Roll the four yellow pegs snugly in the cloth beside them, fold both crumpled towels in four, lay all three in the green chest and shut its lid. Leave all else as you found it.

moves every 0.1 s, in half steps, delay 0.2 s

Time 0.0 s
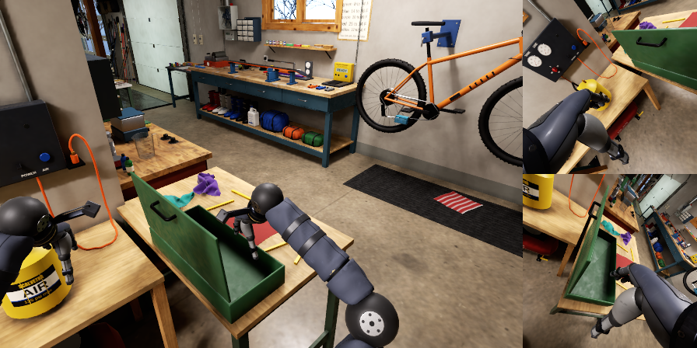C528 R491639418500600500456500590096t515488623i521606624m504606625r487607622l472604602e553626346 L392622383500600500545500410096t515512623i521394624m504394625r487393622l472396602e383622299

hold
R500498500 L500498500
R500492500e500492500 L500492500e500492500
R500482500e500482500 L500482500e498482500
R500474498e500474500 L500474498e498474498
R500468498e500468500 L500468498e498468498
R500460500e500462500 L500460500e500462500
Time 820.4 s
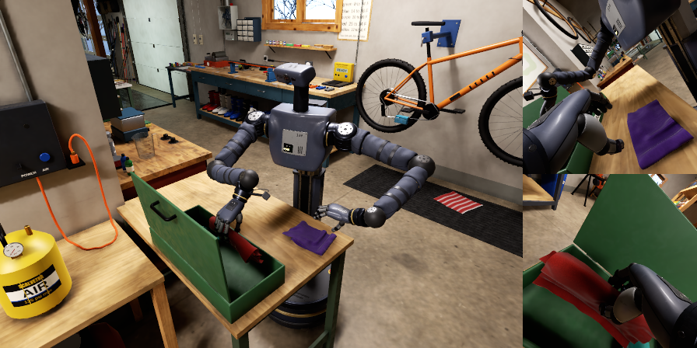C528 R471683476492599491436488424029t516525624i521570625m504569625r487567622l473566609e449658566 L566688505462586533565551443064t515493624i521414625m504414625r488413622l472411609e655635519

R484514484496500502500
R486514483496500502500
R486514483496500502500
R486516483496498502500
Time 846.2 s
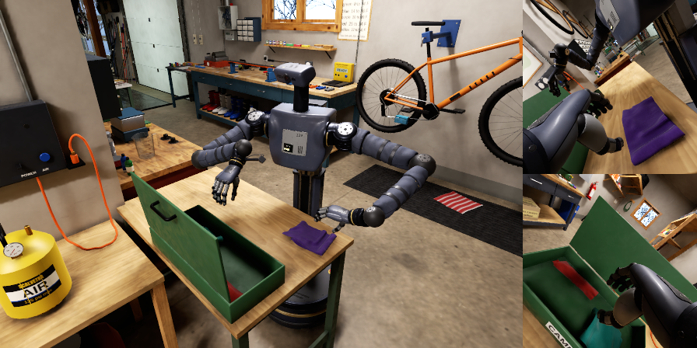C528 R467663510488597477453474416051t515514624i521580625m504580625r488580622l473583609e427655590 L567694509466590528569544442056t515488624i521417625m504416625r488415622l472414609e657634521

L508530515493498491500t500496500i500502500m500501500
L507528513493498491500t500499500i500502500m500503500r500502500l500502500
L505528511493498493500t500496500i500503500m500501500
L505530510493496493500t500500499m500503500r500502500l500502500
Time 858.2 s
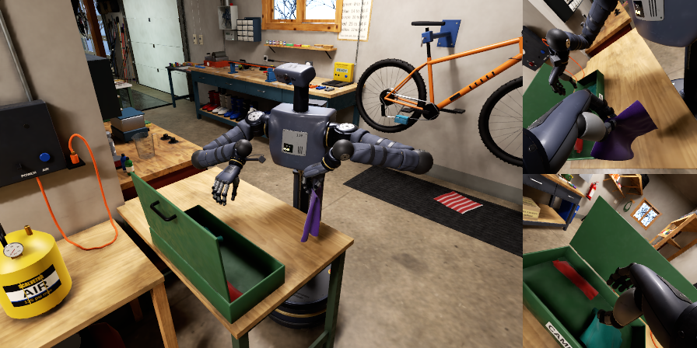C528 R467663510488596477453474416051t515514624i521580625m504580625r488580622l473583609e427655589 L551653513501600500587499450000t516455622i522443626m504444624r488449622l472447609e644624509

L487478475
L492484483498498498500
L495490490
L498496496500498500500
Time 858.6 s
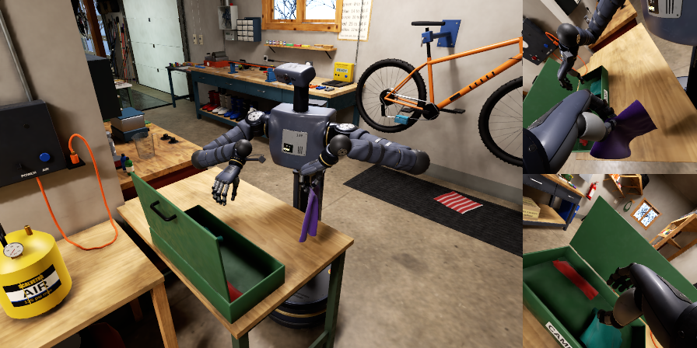C528 R467663510488596477453474416051t515514624i521580625m504580625r488580622l473583609e427655590 L548648507503600499588497453000t516455622i522443626m504444624r488449622l472447609e640623505

hold
hold
hold
hold
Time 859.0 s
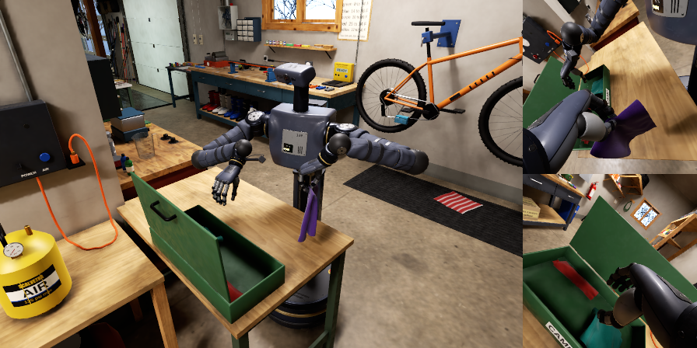C528 R467663510488597477453474416051t515514624i521580625m504580625r488580622l473583609e427655590 L547648506503600499589496454000t516455622i522443626m504444624r488449622l472447609e640623505

hold
hold
B500500494
B500500479
B500500461
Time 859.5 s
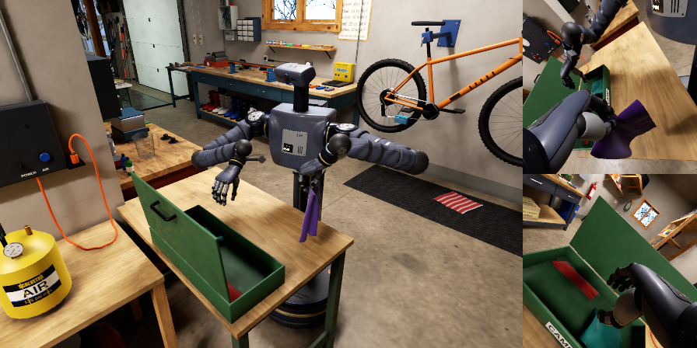C528 R466663511487596477452474416051t515514624i521580625m504580625r488580622l473583609e427655590 L547648506503600499588497453000t516455622i522443626m504444624r488449622l472447609e639623505

R494500503 L494498501 B500500446
B500500437
B500500433
R500500502 L500500502 B500500436
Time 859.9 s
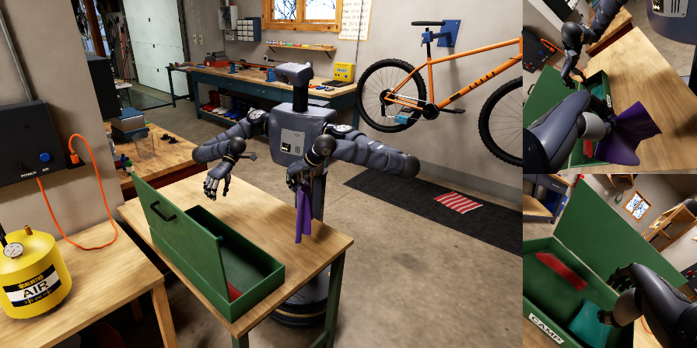C528 R452663524484597479441474424051t515514624i521580625m504580625r488580622l473583609e425655609 L531648508503600498581497441000t516455622i522443626m504444624r488449622l472447609e622623493

B500500443
B500500454
B500500469
R504500498 B500500486
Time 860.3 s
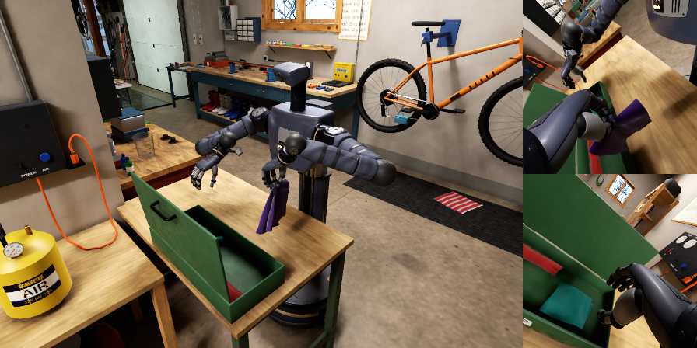C528 R438663543481596482428474435051t515514624i521580625m504580625r488580622l473583609e425655632 L512648514503600498570496428000t516455622i522443626m504444624r488449622l472447609e599623483

L506500497
hold
R502498498
hold
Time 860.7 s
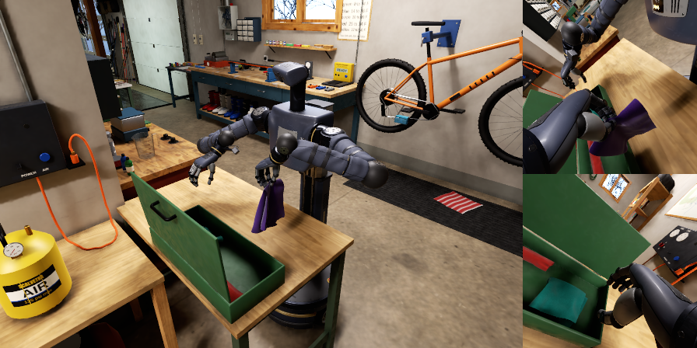C528 R436663546480596482427474437051t515514624i521580625m504580625r488580622l473583609e426655634 L510648514503600498568496427000t516455622i522443626m504444624r488449622l472447609e596623482

hold
hold
hold
hold
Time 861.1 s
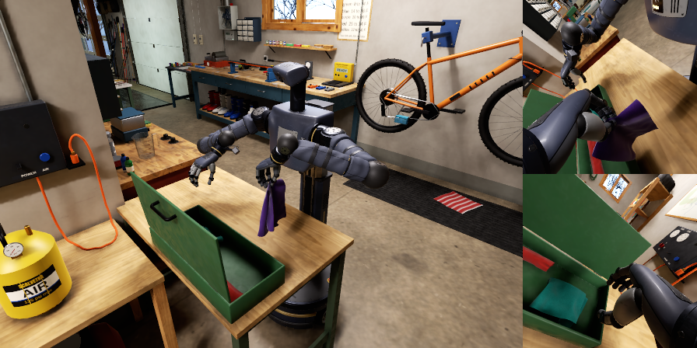C528 R436663546481597482427474437051t515514624i521580625m504580625r488580622l473583609e426655634 L510648515503600498568496427000t516455622i522443626m504444624r488449622l472447609e597623482

hold
hold
hold
hold
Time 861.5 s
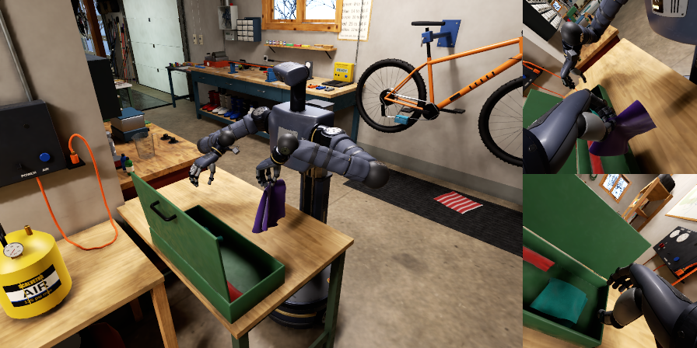C528 R436663546481597482427474437051t515514624i521580625m504580625r488580622l473583609e426655634 L510648515503600498568496427000t516455622i522443626m504444624r488449622l472447609e597623482

hold
hold
hold
hold
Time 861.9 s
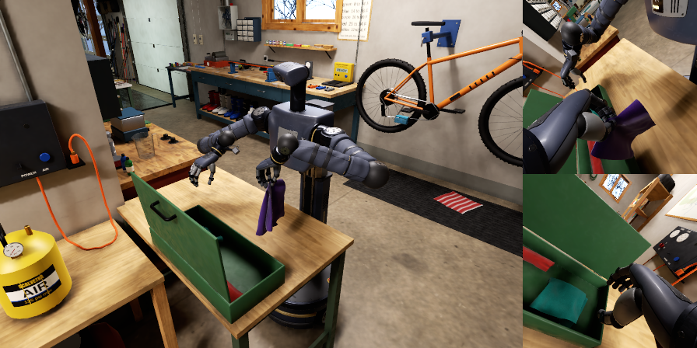C528 R436663546480597482427474437051t515514624i521580625m504580625r488580622l473583609e426655634 L510648515503600498568496427000t516455622i522443626m504444624r488449622l472447609e597623482

hold
hold
hold
hold
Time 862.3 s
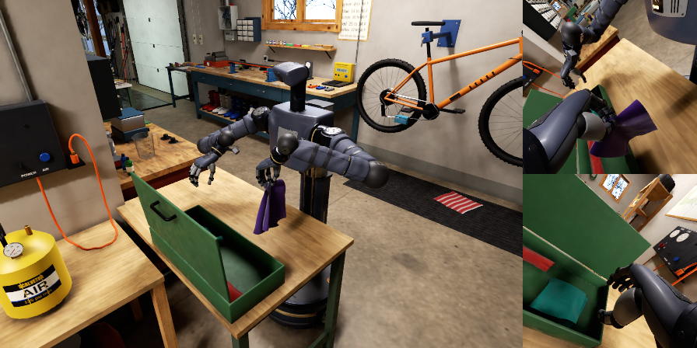C528 R436663546480597482427474437051t515514624i521580625m504580625r488580622l473583609e426655634 L510648515503600498568496427000t516455622i522443626m504444624r488449622l472447609e597623482

hold
hold
hold
hold
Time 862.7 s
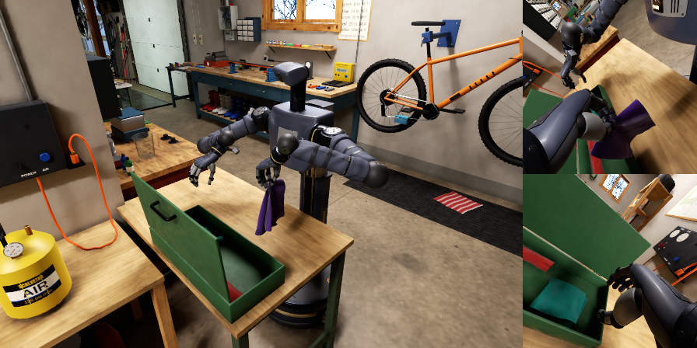C528 R436663546480597482427474437051t515514624i521580625m504580625r488580622l473583609e426655634 L510648515503600498568496427000t516455622i522443626m504444624r488449622l472447609e597623482

hold
hold
hold
hold
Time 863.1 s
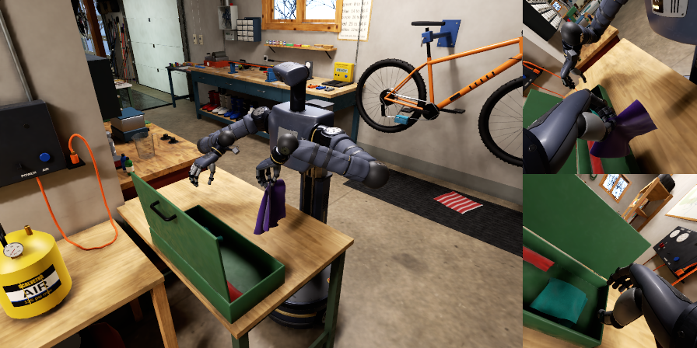C528 R436663546480597482427474437051t515514624i521580625m504580625r488580622l473583609e426655634 L510648515503600498568496427000t516455622i522443626m504444624r488449622l472447609e597623482

hold
hold
hold
L498500496
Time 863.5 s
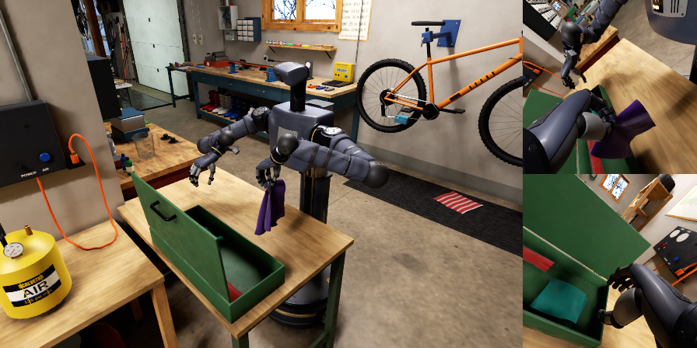C528 R436663546480597482427474437051t515514624i521580625m504580625r488580622l473583609e426655634 L510648515503600498568496427000t516455622i522443626m504444624r488449622l472447609e597623482

L497500492
L494500483
L489498475
L487498469498500498500
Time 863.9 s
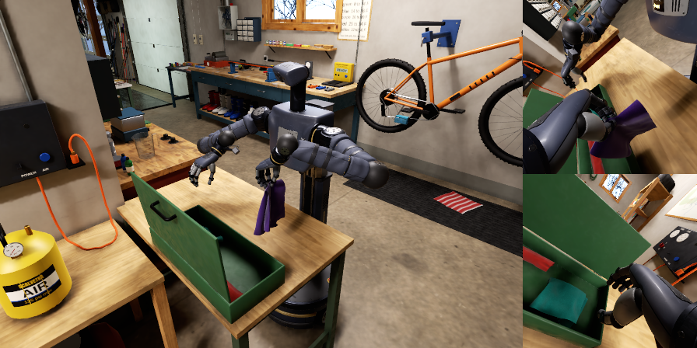C528 R436663546480596482427474437051t515514624i521580625m504580625r488580622l473583609e426655634 L509648512503600498568497427000t516455622i522443626m504444624r488449622l472447609e596623482

L487498469
L484498468
L484500468
L486500467498500500500
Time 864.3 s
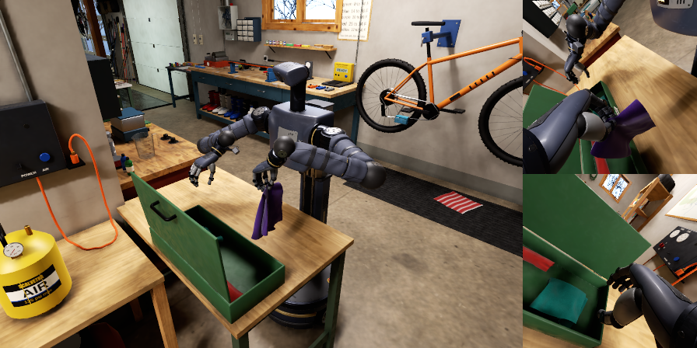C528 R436663546480596482427474437051t515514624i521580625m504580625r488580622l473583609e426655634 L506647506504600497568495427000t516455622i522443626m504444624r488449622l472447609e593623481

L486498465498500498500
L486498465498500498500
L484498468
L486498467
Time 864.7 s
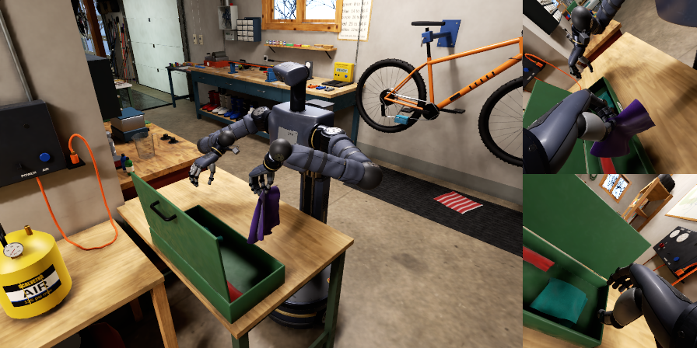C528 R436663546480596482427474437051t515514624i521580625m504580625r488580622l473583609e426655634 L503647498504600496568494427000t516455622i522443626m504444624r488449622l472447609e590623481

L486498467498500500500
L486498467498500498500
L484498468
L484500466
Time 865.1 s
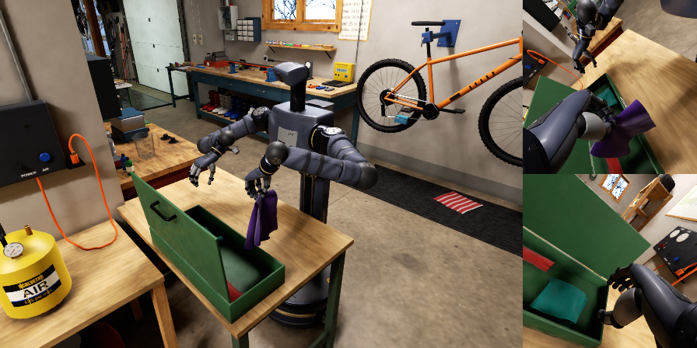C528 R436663546480596482427474437051t515514624i521580625m504580625r488580622l473583609e426655634 L500647490505600495568493427000t516455622i522443626m504444624r488449622l472447609e586623480

L486500467498500500500
L486498467
L486498467498500498500
L486498467
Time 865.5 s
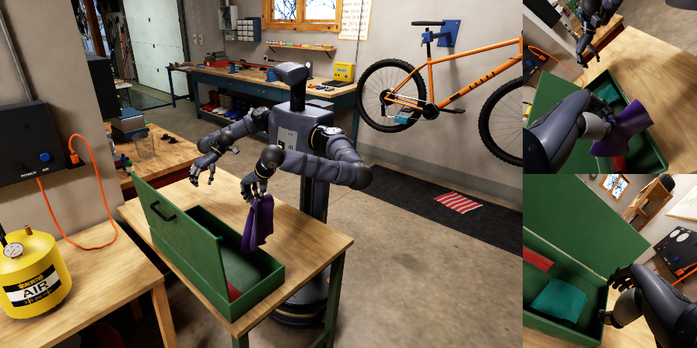C528 R436663546480596482427474437051t515514624i521580625m504580625r488580622l473583609e426655634 L497647483505600495568493427000t516455622i522443626m504444624r488449622l472447609e581622480

L484498468
L484500468498500500500
L486500465
L486498465498500498500
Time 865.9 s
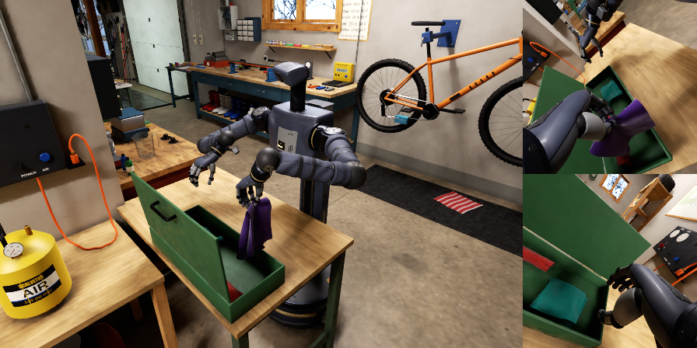C528 R436663546480596482427474437051t515514624i521580625m504580625r488580622l473583609e426655634 L494647475506600494568491427000t516455622i522443626m504444624r488449622l472447609e576622480

L486498467
L487498471
L487498473498500500500
L492498479
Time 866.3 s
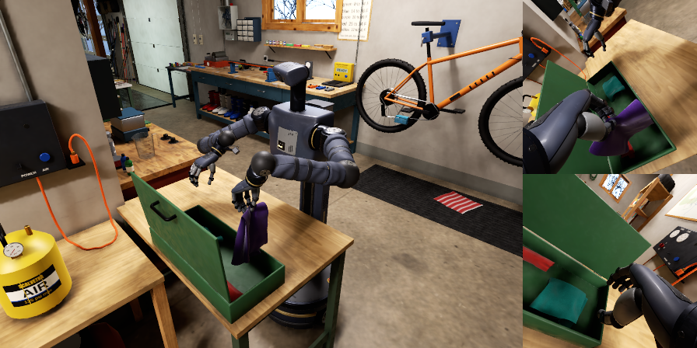C528 R436663546480596482427474437051t515514624i521580625m504580625r488580622l473583609e426655634 L491647469507600493568491427000t516455622i522443626m504444624r488449622l472447609e570620480

L495500489
hold
hold
L500498500
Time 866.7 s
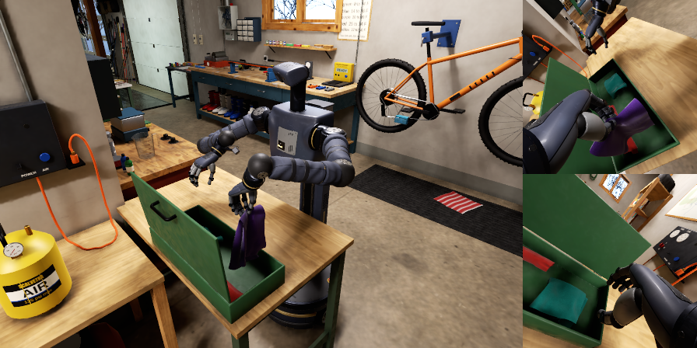C528 R436663546480597482427474437051t515514624i521580625m504580625r488580622l473583609e426655634 L490647466507599493568490427000t516455622i522443626m504444624r488449622l472447609e567620481

hold
hold
hold
hold
hold
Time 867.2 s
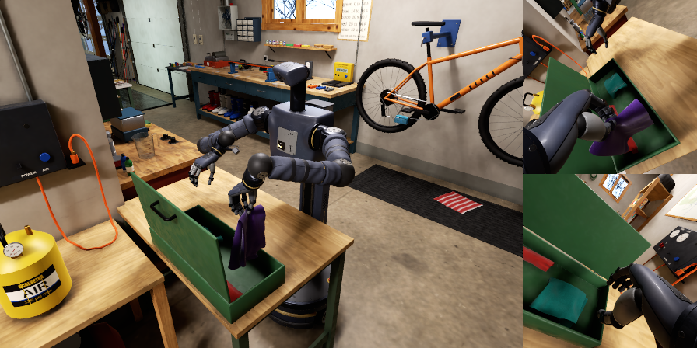C528 R436663546480597482427474437051t515514624i521580625m504580625r488580622l473583609e426655634 L490646466507599493568490427000t516455622i522443626m504444624r488449622l472447609e567620481

hold
hold
hold
hold
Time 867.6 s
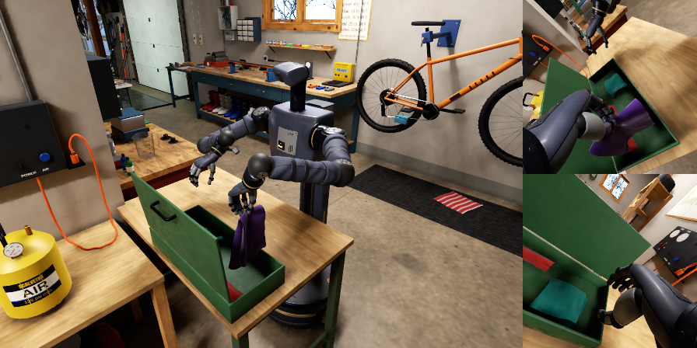C528 R436663546480597482427474437051t515514624i521580625m504580625r488580622l473583609e426655634 L490646466507599493568490427000t516455622i522443626m504444624r488449622l472447609e567620481

hold
L502502500
L504506500
L508512499500498498500
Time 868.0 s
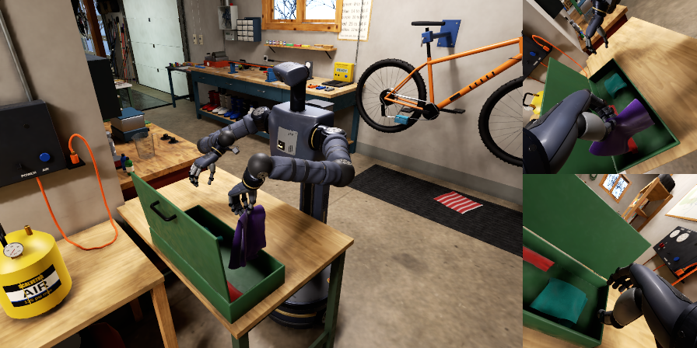C528 R436663546480597482427474437051t515514624i521580625m504580625r488580622l473583609e426655634 L490647466507599493568490427000t516455622i522443626m504444624r488449622l472447609e567620481

L510516499
L510520501498498498500
L510522501
L510522499
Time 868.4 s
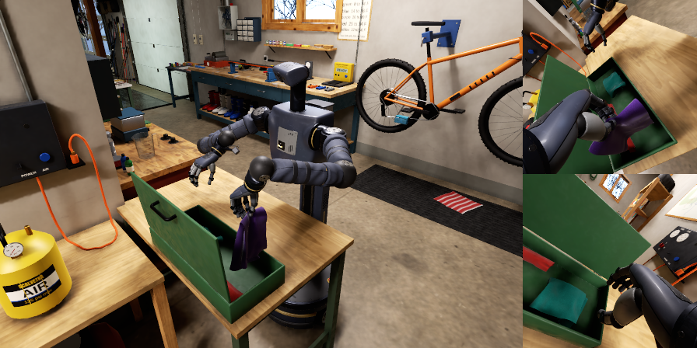C528 R436663546481597482427474437051t515514624i521580625m504580625r488580622l473583609e426655634 L491650466508599492568489428000t516455622i522443626m504444624r488449622l472447609e570621480

L512524499498498500500
L510524499498498498500
L508522499
L508522497500498498500
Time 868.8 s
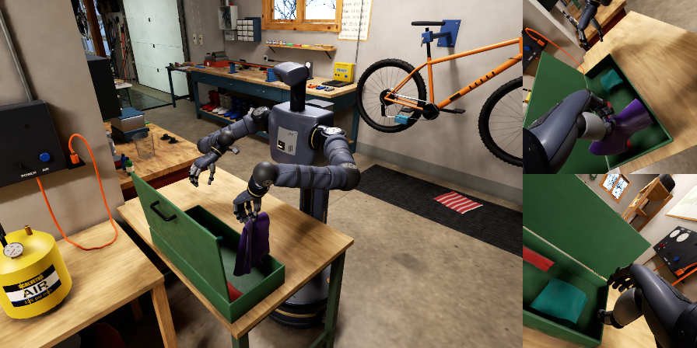C528 R436663546480597482427474437051t515514624i521580625m504580625r488580622l473583609e426655634 L494656465509599491569487429000t516455622i522443626m504444624r488449622l472447609e573624480

L506524497
L506524497498498498500
L506524497
L504524498
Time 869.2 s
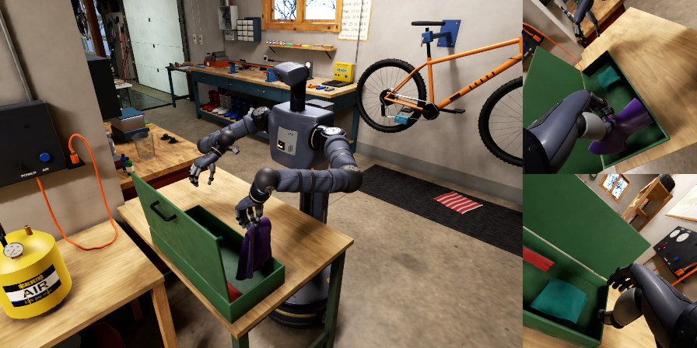C528 R436663546481597482427474437051t515514624i521580625m504580625r488580622l473583609e426655634 L495660465510599490570486430000t516455622i522443626m504444624r488449622l472447609e575626480

L504526498498500498500
L504524496498498498500
L504524498
L504526498
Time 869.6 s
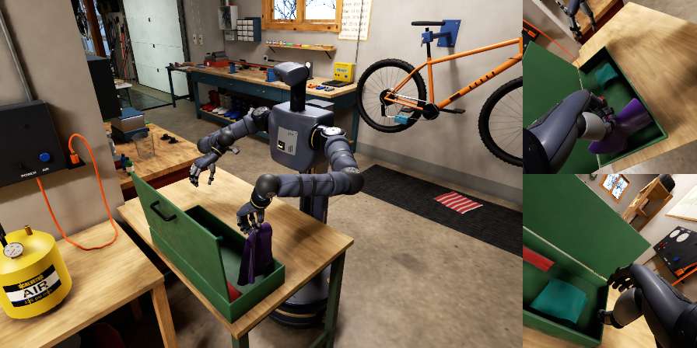C528 R436663546480597482427474437051t515514624i521580625m504580625r488580622l473583609e426655634 L496666464511599489570484431000t516455622i522443626m504444624r488449622l472447609e576628480

L504526498498500498500
L502522498
L500522502498498498500
L497522506498498498500
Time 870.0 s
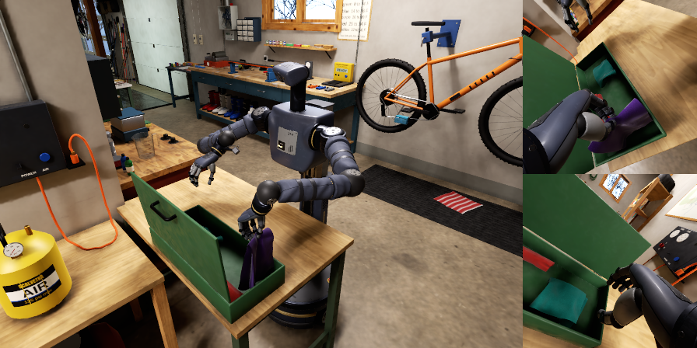C528 R436663546480597482427474437051t515514624i521580625m504580625r488580622l473583609e426655634 L497672463512599488571483431000t516455622i522443626m504444624r488449622l472447609e577629480

L491522509498498498500
L487518511498498498500
L488514515498498498500
L488510515498498496500
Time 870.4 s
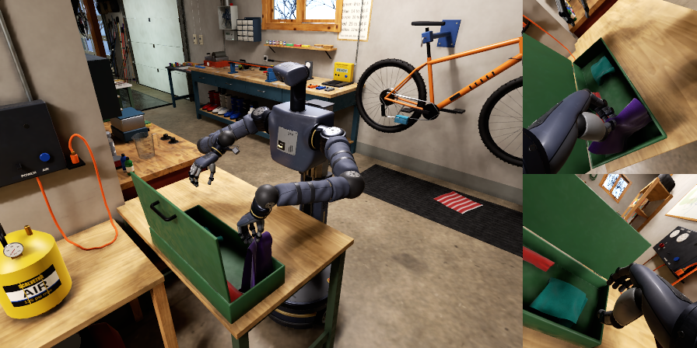C528 R436663546480597483427474437051t515514624i521580625m504580625r488580622l473583609e426655634 L495676465514598487571481433000t516455622i522443626m504444624r488449622l472447609e576631480

L486510516498500496500
L484508518498500498500
L482508520498500498500
L484506520498500498500
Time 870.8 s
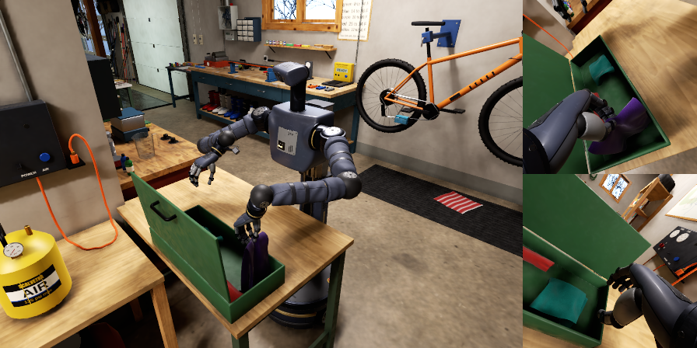C528 R436663546480597483427474437051t515514624i521580625m504580625r488580622l473583609e426655634 L492678469516598485571478433000t516455622i522443626m504444624r488449622l472447609e574632480

L484504518498500498500e486490500
L487502513498500498500e488490499
L493498509e494500501
Le498502500
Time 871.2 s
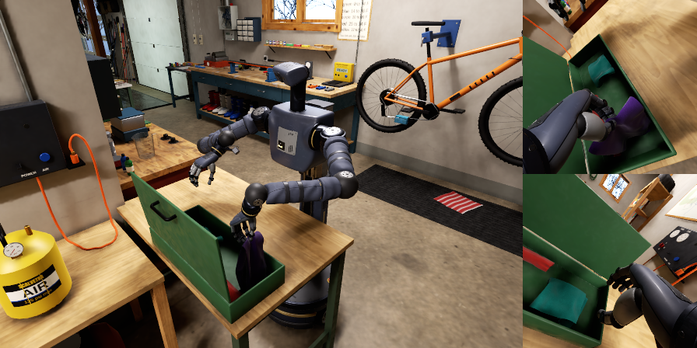C528 R436663546480597482427474437051t515514624i521580625m504580625r488580622l473583609e426655634 L489679472518597484571476434000t516455622i522443626m504444624r488449622l472447609e571631480

L500500500
hold
hold
hold
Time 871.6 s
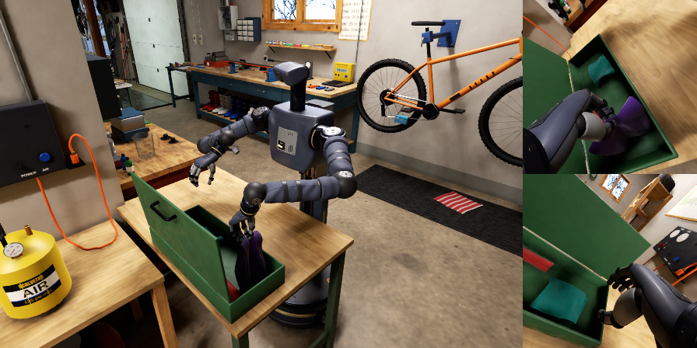C528 R436663546480596482427474437051t515514624i521580625m504580625r488580622l473583609e426655634 L489679472518597484571476434000t516455622i522443626m504444624r488449622l472447609e571631480

hold
hold
hold
L498502502
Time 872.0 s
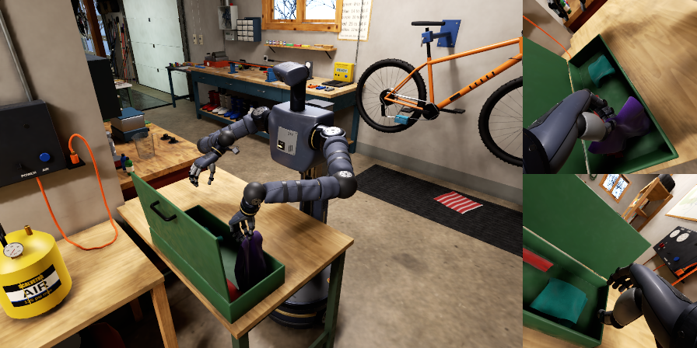C528 R436663546480597482427474437051t515514624i521580625m504580625r488580622l473583609e426655634 L488679472518597484571476434000t516455622i522443626m504444624r488449622l472447609e571631480

L498504502
L494510505498500498500
L492512505498500496500
L491512507
L489510509498500498500
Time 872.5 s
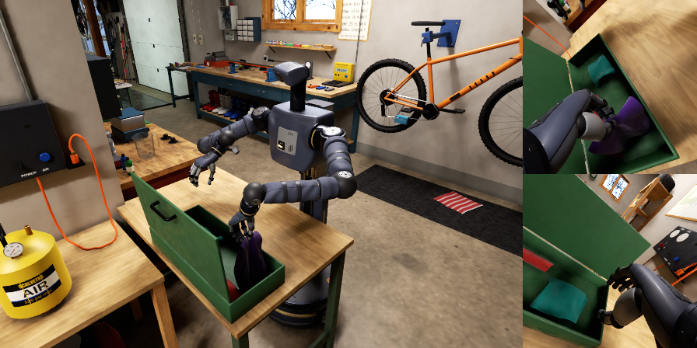C528 R436663546480596482427474437051t515514624i521580625m504580625r488580622l473583609e426655634 L488681473518597483571475434000t516455622i522443626m504444624r488449622l472447609e569631481

L485510512
L485508514498500498500
L485506514498500498500
L483504514498500498500
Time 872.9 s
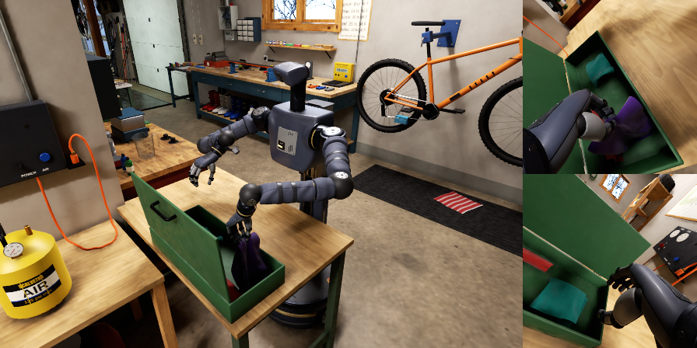C528 R436663546480596483427474437051t515514624i521580625m504580625r488580622l473583609e426655634 L485683475520596482570473434000t516455622i522443626m504444624r488449622l472447609e567632481

L483506514498500498500
L485508514
L485508514498500498500
L487508513
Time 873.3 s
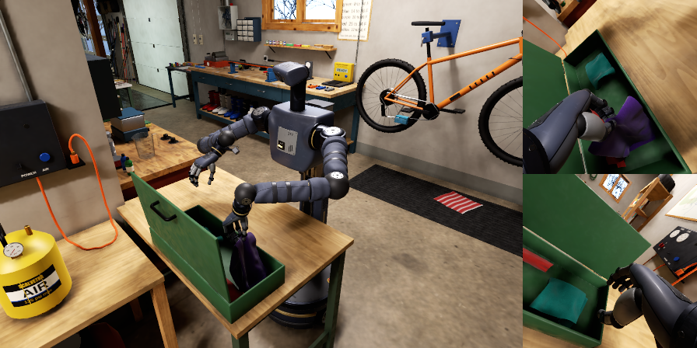C528 R436663546480597482427474437051t515514624i521580625m504580625r488580622l473583609e426655634 L481685478521596480570471435000t516455622i522443626m504444624r488449622l472447609e563632482

L487510513498500498500
L487512513
L487512511498500498500
L487512511498500498500
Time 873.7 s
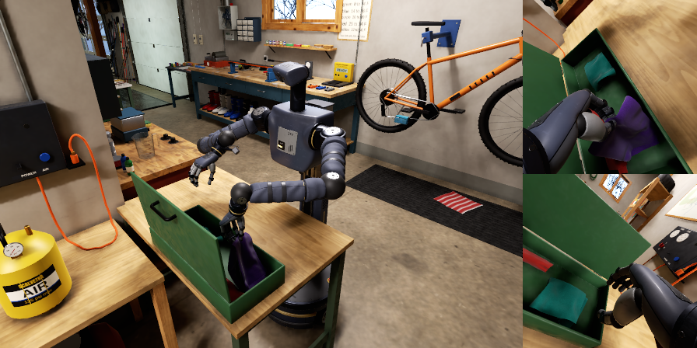C528 R436663546480596482427474437051t515514624i521580625m504580625r488580622l473583609e426655634 L479686481523595479569469435000t516455622i522443626m504444624r488449622l472447609e560633482

L487514511498500498500
L487514509498500496500
L489514509
L489514511498502498500
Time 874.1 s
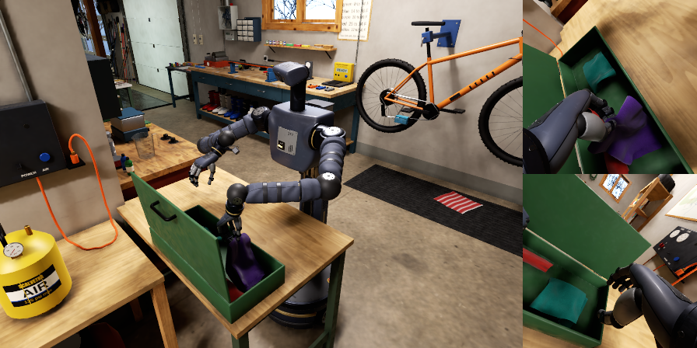C528 R436663546480596482427474437051t515514624i521580625m504580625r488580622l473583609e426655634 L476689483524594477569467436000t516455622i522443626m504444624r488449622l472447609e556634483

L489514509498500498500
L489514509498500498500
L491516509498500498500
L491516507498500498500
